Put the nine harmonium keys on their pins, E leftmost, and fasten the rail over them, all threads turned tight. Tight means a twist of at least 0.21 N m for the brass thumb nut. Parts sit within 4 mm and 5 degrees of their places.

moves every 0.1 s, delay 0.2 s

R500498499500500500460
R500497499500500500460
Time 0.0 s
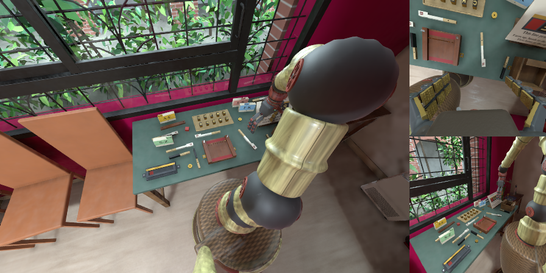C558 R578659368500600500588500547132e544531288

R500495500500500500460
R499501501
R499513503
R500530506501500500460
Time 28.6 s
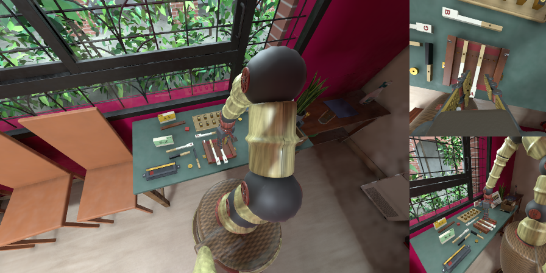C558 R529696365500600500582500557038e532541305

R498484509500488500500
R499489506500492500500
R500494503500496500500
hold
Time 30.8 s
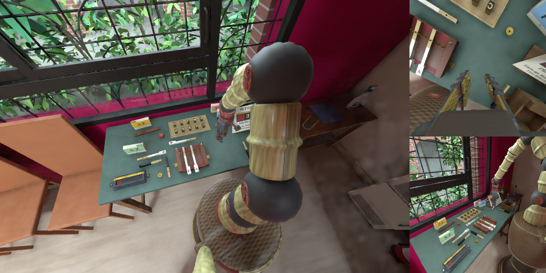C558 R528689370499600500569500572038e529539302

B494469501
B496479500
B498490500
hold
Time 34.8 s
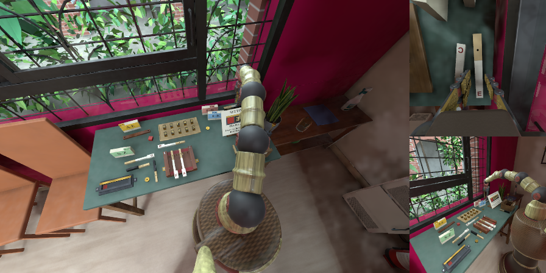C558 R568713466500600500473500596038e551606368

hold
hold
R499497497
hold
R499497497
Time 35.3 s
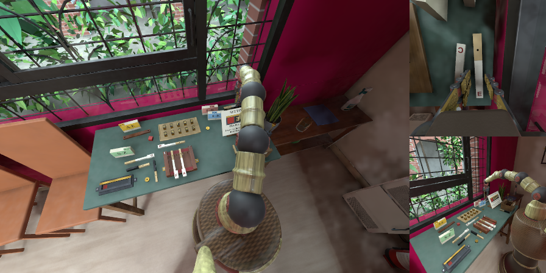C558 R568713466500600500473500596038e552606368

hold
hold
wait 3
R494502498
R490506498
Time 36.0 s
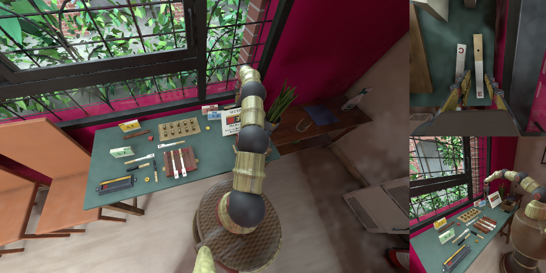C558 R568713465500600500473500596038e551606367

R488510498
R493510499
R496506498
R499501498
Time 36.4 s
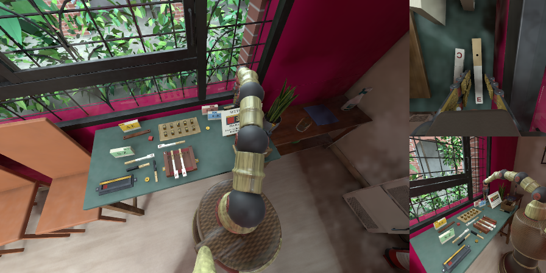C558 R565717465500600500473500596038e550608368

hold
R500497498501500500477
hold
R500498498500500500500
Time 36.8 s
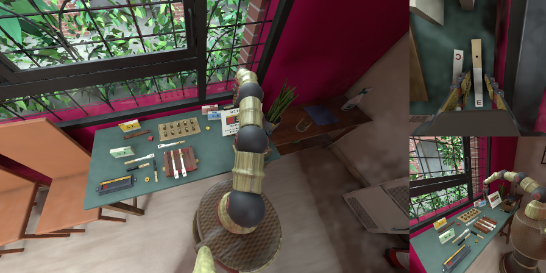C558 R564718465500600500473500596038e550608368

hold
hold
R499497499
hold
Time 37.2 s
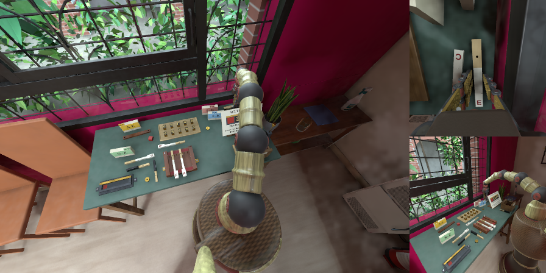C558 R565718465500600500473500596022e550608368

hold
hold
R500498498500500500490
hold
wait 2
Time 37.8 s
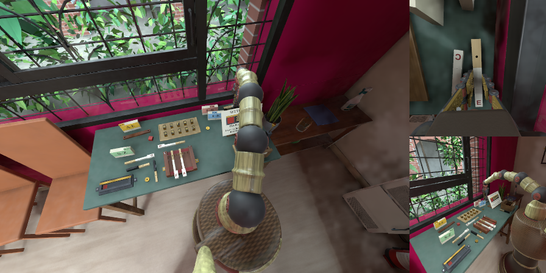C558 R564718465500600500473500596022e550608368

hold
hold
R499489497
R498480495
R495469488501502500500
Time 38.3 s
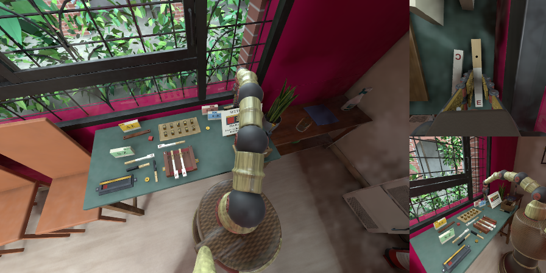C558 R564717465500600500473500596022e550608368

R491463479500504500500
R487453471500507500500
R485446465499508500500
R483442461499508500500
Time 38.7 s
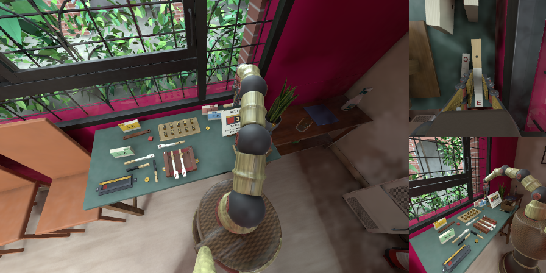C558 R562706460500600501476499597022e548597364

R482442460499508500500
R480443460499510501500
R478447458498513501500
R472453455498517500500
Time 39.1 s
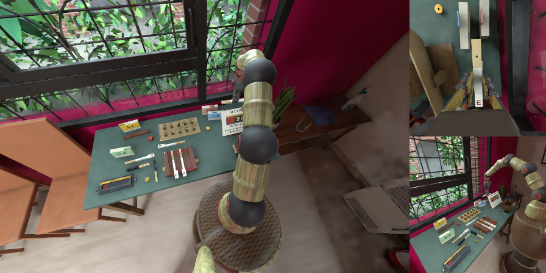C558 R555684446500600502488498599022e544572351

R465462452498521500500
R458476450499525500500
R453487449499529500500
R450497449499532500500
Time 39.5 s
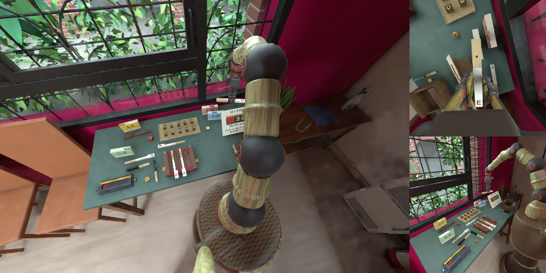C558 R543667429500600501513499599022e539554335

R449500451499533501500
R449502450499532501500
R449503450498531501500
R449507450499528501500
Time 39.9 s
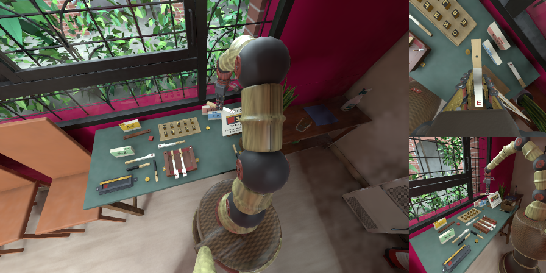C558 R522666407501600501558499582022e529542317

R450511451499525501500
R451517452499520500500
R452520453498516501500
R453524453498512501500
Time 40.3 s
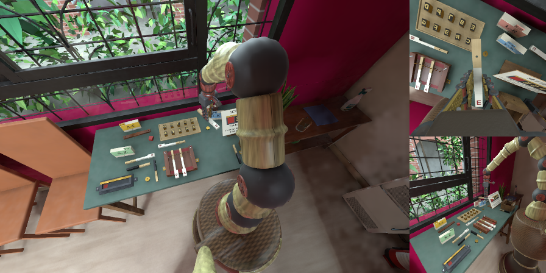C558 R504670391501600500580499559022e525539309

R453525454499510501500
R454527454499509501500
R454528454499508501500
R455528454499508501500
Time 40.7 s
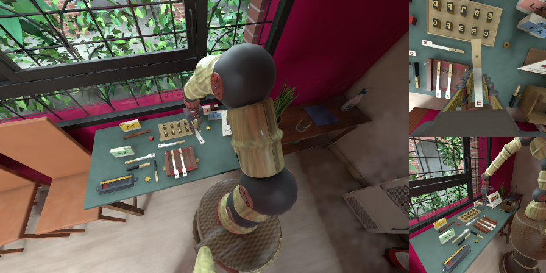C558 R483681371502600499590499544022e516540303

R454527454499508501500
R455528453499508501500
R456528454499507501500
R459526458499507501500
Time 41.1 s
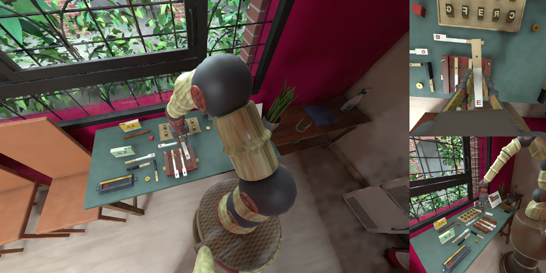C558 R467691355502600498594499535022e509542301

R463521464499506502500
R474515474499505502500
R485509483
R492504491499502501500
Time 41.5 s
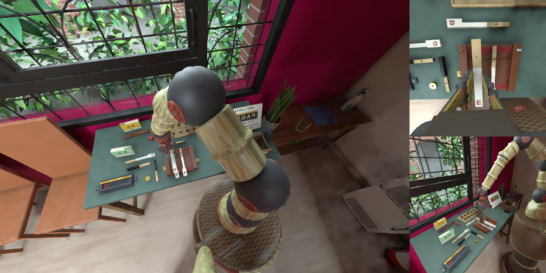C558 R451701340502600498596499526022e498546299

R496502495
hold
hold
R500498499
